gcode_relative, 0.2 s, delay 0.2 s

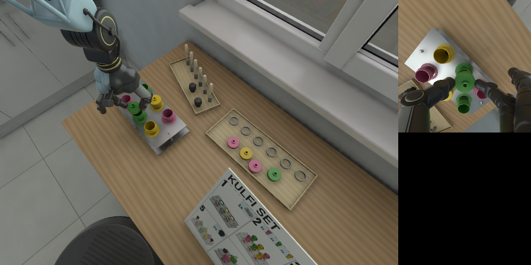R 663 16 141, 0 0 -100, -32 95 0, 38, tips 0 -31 176, 30 95 176, 0 30 178, -30 98 175. Base. Camera 422 -352 689, 39 20 -90, 43 -90 -2

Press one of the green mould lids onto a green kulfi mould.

G91 G1 X0.0 Y0.0 Z0.0 A0.0 B0.0 C0.0 S23.6
